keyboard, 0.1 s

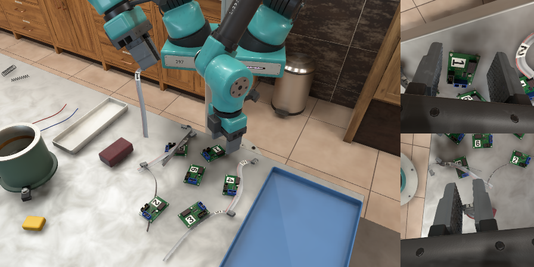R -113 331 586, 48 84 -26, -19 -19 -96, 16. L 61 558 568, 0 100 0, 53 0 -85, 54. Camera 1395, -1 68 73, 100 1 0

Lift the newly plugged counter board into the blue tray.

R> x9 L> a1 f5 x3
